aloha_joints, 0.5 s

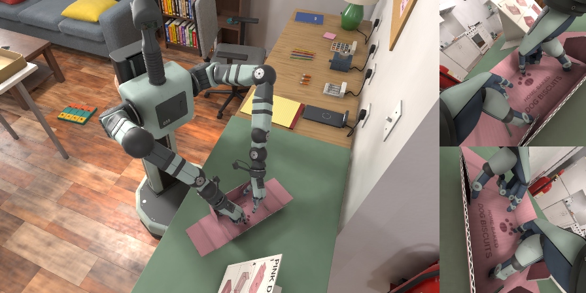R joints 121 9 29 99 12 9 -31, 558 -58 10, 1 0 -100, 88 47 1, 61, tips 13 -12 102, 13 86 105, 5 37 62, -8 34 55. L joints 115 20 39 97 10 4 -24, 554 32 22, -11 -33 -94, -94 33 0, 47, tips 13 1 104, 13 -80 105, 5 -37 62, -9 -34 55. Torso joints 625. Base. Camera 910 -441 1043, -49 43 -76, 67 74 0
[2.004, 0.351, 0.676, 1.690, 0.183, 0.071, -0.427, 0.59, 0.013, 0.001, 0.104, 0.013, -0.080, 0.105, 0.005, -0.037, 0.062, -0.009, -0.034, 0.055, 2.115, 0.159, 0.506, 1.720, 0.211, 0.154, -0.542, 0.76, 0.013, -0.012, 0.102, 0.013, 0.086, 0.105, 0.005, 0.037, 0.062, -0.008, 0.034, 0.055, 0.625, 0.000, 0.000, 0.000]

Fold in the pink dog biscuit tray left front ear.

[2.018, 0.347, 0.680, 1.671, 0.191, 0.043, -0.420, 0.60, 0.014, 0.003, 0.103, 0.013, -0.080, 0.105, 0.005, -0.037, 0.063, -0.009, -0.034, 0.055, 2.087, 0.152, 0.499, 1.710, 0.208, 0.155, -0.548, 0.57, 0.013, -0.007, 0.103, 0.016, 0.074, 0.108, 0.005, 0.037, 0.063, -0.008, 0.034, 0.056, 0.625, 0.000, 0.000, 0.000]
